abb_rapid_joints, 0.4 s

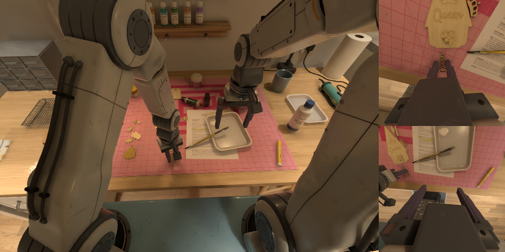R joints -6 5 128 0 48 6, 580 -153 210, 0 0 -100, 0 -100 0, 80. L joints -25 37 131 -1 12 50, 572 49 17, 0 0 -100, 41 -91 0, 20. Torso joints 648. Camera 236 -3 634, 63 -3 -78, -4 -100 0
T_ROB_R: MoveAbsJ [-6.0,4.7,127.6,0.0,47.7,6.0], vmax, fine, tool0;
T_ROB_R: g_MoveTo 80.0;
T_ROB_L: MoveAbsJ [-25.1,37.2,130.9,-0.5,11.7,49.6], vmax, fine, tool0;
T_ROB_L: g_MoveTo 19.9;
Set_torso [647.9];

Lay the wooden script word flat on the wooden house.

T_ROB_L: MoveAbsJ [-25.1,37.6,130.9,-0.5,11.4,49.7], vmax, fine, tool0;
T_ROB_L: g_MoveTo 16.9;
